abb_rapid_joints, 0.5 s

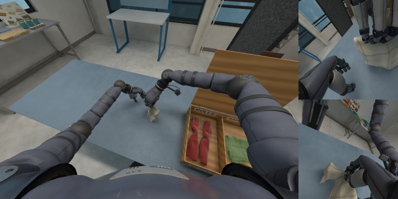R joints 77 24 -100 79 120 -61 -90, 483 -18 154, 7 7 -99, -63 78 1, 0, tips 17 43 123, 21 58 126, 4 55 125, -13 50 121, -28 52 110. L joints 35 18 -37 74 54 -62 -26, 584 76 78, -8 -6 -99, -63 78 0, 43, tips 15 -18 124, 21 -76 125, 4 -76 125, -12 -77 122, -28 -79 109. Torso joints 835. Base. Head 0 54. Camera 123 0 716, 58 0 -81, 0 -100 0
T_ROB_R: MoveAbsJ [77.3,24.1,-100.4,79.3,120.2,-60.6,-89.5], vmax, fine, tool0;
T_ROB_R: g_MoveTo 0.0;
T_ROB_R: Set_thumb [16.7,43.0,122.6];
T_ROB_R: Set_index [20.5,57.5,125.7];
T_ROB_R: Set_middle [4.2,54.6,124.6];
T_ROB_R: Set_ring [-12.7,50.5,121.1];
T_ROB_R: Set_little [-27.5,52.2,109.6];
T_ROB_L: MoveAbsJ [35.3,18.0,-37.5,73.5,54.2,-62.5,-25.7], vmax, fine, tool0;
T_ROB_L: g_MoveTo 43.0;
T_ROB_L: Set_thumb [15.2,-18.0,124.2];
T_ROB_L: Set_index [21.1,-75.8,125.3];
T_ROB_L: Set_middle [4.1,-76.0,125.0];
T_ROB_L: Set_ring [-12.4,-76.5,121.9];
T_ROB_L: Set_little [-27.6,-78.6,109.0];
Set_torso [834.8];
Set_base [0.0,0.0,0.0];
Set_head [0.0,54.3];

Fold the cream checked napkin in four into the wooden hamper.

T_ROB_R: MoveAbsJ [80.4,24.2,-100.1,79.4,122.3,-64.1,-87.8], vmax, fine, tool0;
T_ROB_R: Set_thumb [17.4,59.6,115.4];
T_ROB_R: Set_index [20.2,44.4,120.4];
T_ROB_R: Set_middle [4.5,49.8,122.5];
T_ROB_L: g_MoveTo 42.7;
T_ROB_L: Set_thumb [15.4,-17.7,124.2];
T_ROB_L: Set_index [21.1,-76.0,125.3];
T_ROB_L: Set_middle [4.1,-75.7,125.0];
T_ROB_L: Set_ring [-12.5,-77.1,121.9];
T_ROB_L: Set_little [-27.5,-78.4,109.0];
Set_head [-0.1,54.3];
